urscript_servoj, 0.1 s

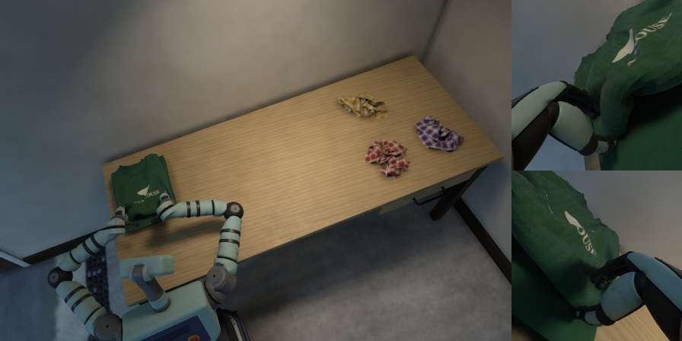R joints 102 58 -48 114 89 -117 109, 641 -117 855, 18 0 -98, 98 -2 18, 38, tips 13 14 105, 18 65 105, 4 64 105. L joints 116 58 -67 107 87 -102 107, 660 82 855, 18 -1 -98, -98 1 -18, 37, tips 13 -15 104, 18 -65 105, 3 -65 106. Torso joints 36. Base. Camera -265 -349 2394, 50 -12 -86, -39 -92 -9
servoj([1.7757, 1.0185, -0.8422, 1.9855, 1.5582, -2.0464, 1.8987]) # right
rq_move(136) # right
set_thumb([0.013, 0.014, 0.105]) # right
set_index([0.018, 0.065, 0.105]) # right
set_middle([0.004, 0.064, 0.105]) # right
servoj([2.0293, 1.0142, -1.1731, 1.8750, 1.5208, -1.7734, 1.8669]) # left
rq_move(136) # left
set_thumb([0.013, -0.015, 0.104]) # left
set_index([0.018, -0.065, 0.105]) # left
set_middle([0.003, -0.065, 0.106]) # left
set_torso([0.036])
set_base([0.000, 0.000, 0.0000])

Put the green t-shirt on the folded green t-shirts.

servoj([1.7687, 1.0151, -0.8434, 1.9815, 1.5476, -2.0392, 1.8926]) # right
rq_move(135) # right
set_middle([0.004, 0.065, 0.105]) # right
servoj([2.0229, 1.0104, -1.1756, 1.8698, 1.5150, -1.7681, 1.8625]) # left
rq_move(135) # left
set_thumb([0.013, -0.014, 0.105]) # left
set_index([0.018, -0.065, 0.106]) # left
set_base([0.000, 0.000, 0.0004])
